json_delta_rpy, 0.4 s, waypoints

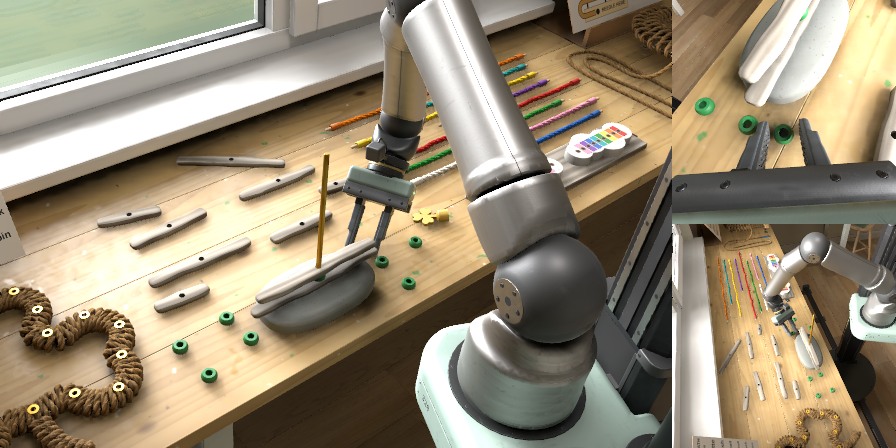R 104 -393 777, 41 55 -73, 80 -60 0, 32. Base. Camera 449 481 1617, -24 -72 -65, -96 26 7

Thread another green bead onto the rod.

{"arm": {"position": {"x": 0.0, "y": 0.6, "z": -0.1}, "rotation": {"roll": 0.0, "pitch": 0.5, "yaw": 0.0}, "grip": 0.00}, "base": {"forward": -0.2, "left": -0.1, "turn_left": 0.0}}
